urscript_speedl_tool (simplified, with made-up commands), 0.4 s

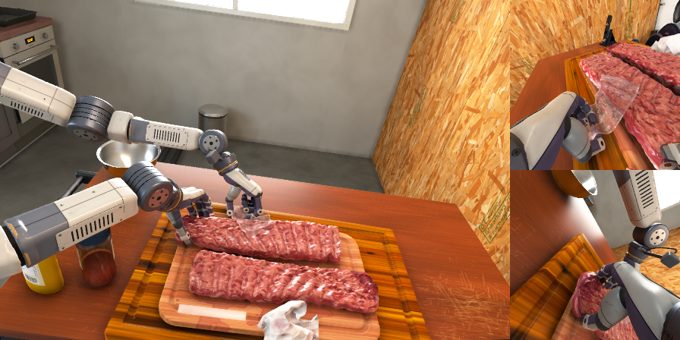R -84 577 605, 38 93 -3, 9 0 100, 70, tips 14 5 124, 21 89 126, 4 91 125, -13 85 121, -27 85 109. L 41 618 690, -2 91 -42, -99 3 10, 3, tips 18 -31 106, 19 -55 108, 7 -43 74, -10 -40 66, -22 -39 59. Camera 1590, 6 55 83, 99 -11 0

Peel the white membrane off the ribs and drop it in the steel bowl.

right: speedl(in_tool([0.000, 0.000, 0.000, 0.00, 0.00, 0.00]), a=5)
right: rq_move(110)
right: set_thumb([0.000, 0.000, 0.000])
right: set_index([0.000, 0.000, 0.000])
right: set_middle([0.000, 0.000, 0.000])
right: set_ring([0.000, 0.000, 0.000])
right: set_little([0.000, 0.000, 0.000])
left: speedl(in_tool([0.000, -0.012, 0.000, 0.00, 0.00, 0.00]), a=5)
left: rq_move(255)
left: set_thumb([0.002, -0.012, 0.000])
left: set_index([0.003, 0.013, -0.002])
left: set_middle([0.000, 0.000, 0.000])
left: set_ring([0.000, 0.000, 0.000])
left: set_little([0.000, 0.000, 0.000])
